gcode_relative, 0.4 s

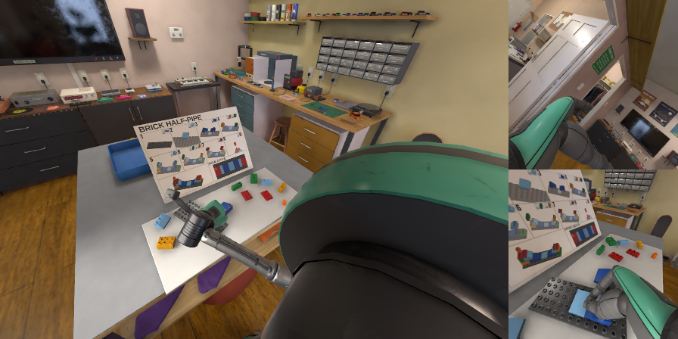R 437 -274 34, 51 3 -86, 5 -100 -1, 0, tips 19 39 126, 18 48 125, 7 43 69, -10 41 61, -21 40 56. L 279 450 425, 84 -54 -2, -53 -82 -22, 96, tips 15 12 123, 21 -106 124, 4 -106 125, -13 -107 122, -28 -104 102. Base. Head -51 36. Camera 75 -66 554, 48 -63 -62, -78 -63 4

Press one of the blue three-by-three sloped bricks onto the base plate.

T1 G91 G1 X2.5 Y-1.3 Z16.5
T1 M100 (thumb) -1.6 -16.9 5.9
T1 M100 (index) -2.8 15.5 6.3
T1 M100 (middle) 0.0 0.0 1.4
T1 M100 (ring) 0.1 0.1 1.4
T1 M100 (little) -0.2 0.1 1.2
